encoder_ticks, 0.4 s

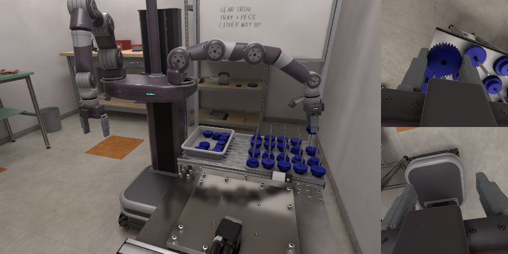R joints -17 17 41 111 0 11 16, 332 -106 131, 0 0 -100, 0 -100 0, 94. L joints 101 76 6 38 0 48 -2, -53 788 103, -3 19 -98, 99 16 0, 50. Torso joints 580. Base. Camera 1045 582 524, -87 -31 -39, -33 94 -2
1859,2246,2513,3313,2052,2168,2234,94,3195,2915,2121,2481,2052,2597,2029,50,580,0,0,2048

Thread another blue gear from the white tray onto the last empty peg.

1859,2246,2513,3313,2052,2168,2234,94,3195,3069,2075,2374,2053,2595,2028,40,580,0,0,2048
